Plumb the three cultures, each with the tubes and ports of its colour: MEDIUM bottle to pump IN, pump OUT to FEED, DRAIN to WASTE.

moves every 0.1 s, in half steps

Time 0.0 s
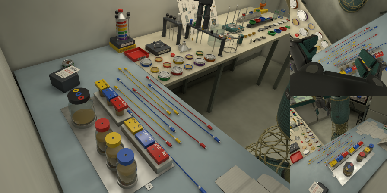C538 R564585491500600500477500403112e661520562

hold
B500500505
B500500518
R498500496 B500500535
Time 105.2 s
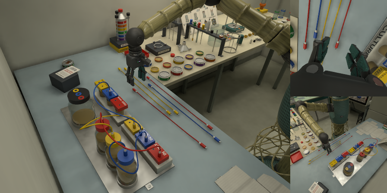C538 R491659488502600501422502438060e588568550

hold
hold
R500516500500500500460
R502536501
R502558501
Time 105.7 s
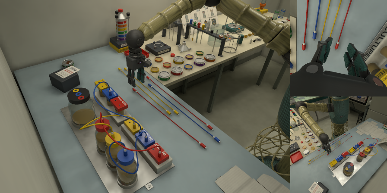C538 R492663488502600501422502438034e587570551

R502570501499500502500
R502564501
R502548501
R500530500
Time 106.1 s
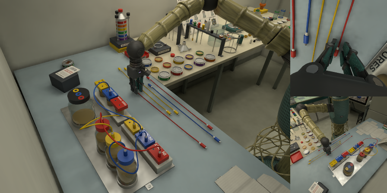C538 R492675489501600501422502438020e585575551

R500516500500500500480
hold
hold
hold
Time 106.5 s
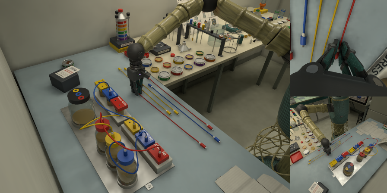C538 R492678489502600501422502438011e584576551

hold
hold
R501492498502502501500
R500482496502506501500
R501470492503514503500
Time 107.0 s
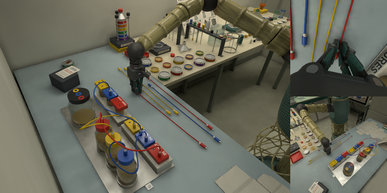C538 R492676488501600501420502440011e584575550

R500462489504524506500e508464486
R501460487505538508500
R500462483506546511500
R500466483506552513500
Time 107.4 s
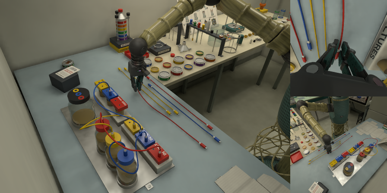C538 R491668486495600506406497466011e586567547

R500470483504554517500
R501474481504554519500
R500474478505554521500
R501472477503552525500
